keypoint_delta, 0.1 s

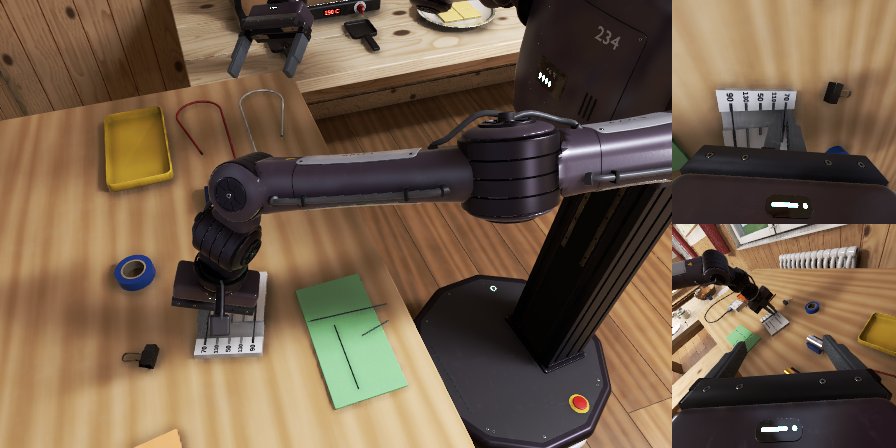R -131 478 793, -29 43 -85, -86 27 44, 110. L -196 680 415, -29 96 -1, -96 -29 -4, 7. Camera 709, -1 74 67, 100 1 0

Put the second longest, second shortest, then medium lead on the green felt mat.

R500500500500500500500500500 L498507500495499500504502500
